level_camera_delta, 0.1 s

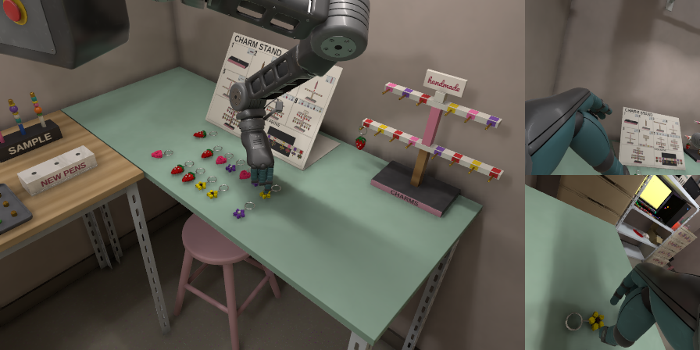R 4 676 844, 0 100 0, 23 0 -97, 23, tips 15 21 124, 15 74 126, 6 43 74, -10 40 66. L -542 396 1118, 83 52 -21, -45 38 -81, 96, tips 15 12 123, 21 -106 124, 4 -106 125, -13 -107 122. Base. Camera 724, 0 61 79, 100 0 0

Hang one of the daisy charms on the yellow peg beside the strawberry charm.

R505523502500500500501t500500500i500500500m500500500r500500500 L500500500
